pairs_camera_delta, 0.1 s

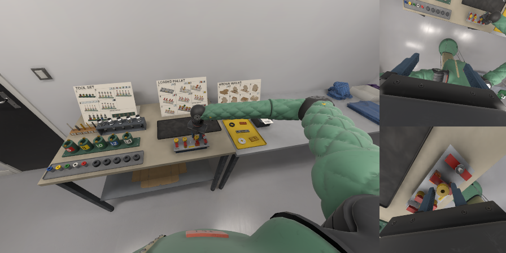R 46 70 840, 0 70 71, 90 32 -31, 40. L -319 -252 66, 0 70 71, 98 -13 12, 110. Base. Head -10 45. Camera 741, 0 -70 -71

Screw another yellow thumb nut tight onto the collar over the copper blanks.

R: position x=+0 y=+0 z=+0 rotation rx=+0.0 ry=-19.0 rz=-19.2 | L: position x=+0 y=+0 z=+0 | base forward=+0 left=+0 turn_left=+0.0
